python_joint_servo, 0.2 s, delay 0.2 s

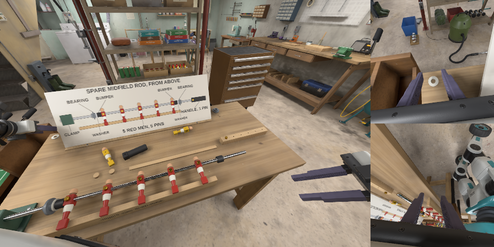R joints 49 87 -59 104 -49 71 95, 373 -298 955, 0 71 -70, -100 0 -1, 46. L joints 116 91 -140 60 -68 25 -13, 447 808 902, 62 33 -71, 47 -88 1, 50. Torso joints 377. Base. Head 12 42. Camera 153 17 1353, 73 15 -67, 21 -98 0
right.servo_j([0.858, 1.515, -1.031, 1.818, -0.851, 1.244, 1.664])
right.gripper.move(0.046)
left.servo_j([2.026, 1.594, -2.447, 1.044, -1.185, 0.430, -0.221])
left.gripper.move(0.050)
torso.move(0.377)
base.move(0.000, 0.000, 0.000)
head.move(0.208, 0.732)

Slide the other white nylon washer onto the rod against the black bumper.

left.servo_j([2.007, 1.560, -2.472, 1.012, -1.102, 0.410, -0.262])
head.move(0.206, 0.732)
